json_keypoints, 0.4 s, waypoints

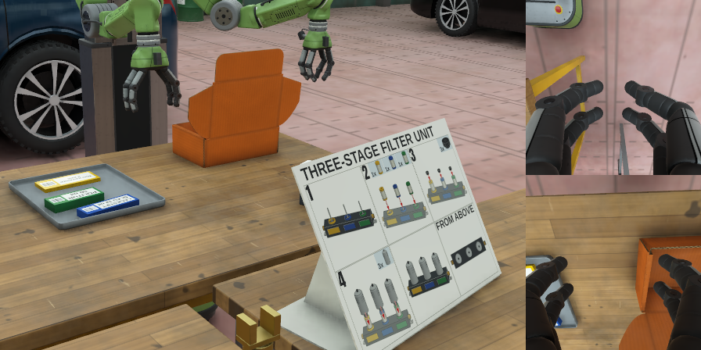R 495 -208 146, 11 -1 -99, -1 100 -1, 106, tips 19 -61 147, 18 61 147, -18 59 147, -18 -60 147. L 368 451 133, 0 1 -100, 0 100 1, 24, tips 19 20 146, 18 -20 147, -18 -21 146, -18 20 147. Base. Camera 2145 -1054 602, -76 56 -33, 58 81 3
{"right": {"points": [481.6, -207.6, 265.0, 495.6, -271.2, 146.2, 494.6, -145.6, 145.3], "thumb": [18.9, -61.0, 146.8], "index": [18.4, 60.6, 147.1], "middle": [-18.4, 59.2, 146.7], "ring": [-18.4, -60.3, 146.9]}, "left": {"points": [367.6, 449.9, 252.6, 367.6, 473.3, 132.9, 367.8, 429.3, 132.3], "thumb": [18.8, 20.3, 146.1], "index": [18.4, -19.7, 146.7], "middle": [-18.4, -20.5, 146.3], "ring": [-18.4, 19.6, 146.6]}, "base": [0.0, 0.0, 0.000]}

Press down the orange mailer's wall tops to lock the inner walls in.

{"right": {"points": [514.1, -183.2, 260.4, 522.6, -241.1, 140.7, 519.8, -125.4, 140.5], "thumb": [18.9, -56.4, 146.8], "index": [18.4, 54.3, 147.0], "middle": [-18.4, 51.4, 146.7], "ring": [-18.4, -54.0, 146.8]}, "left": {"points": [418.1, 350.4, 252.8, 418.2, 366.1, 132.8, 418.4, 335.0, 132.7], "thumb": [18.8, 13.9, 146.1], "index": [18.4, -12.0, 146.7], "middle": [-18.4, -14.4, 146.3], "ring": [-18.4, 11.9, 146.6]}, "base": [-0.2, 0.0, 0.000]}
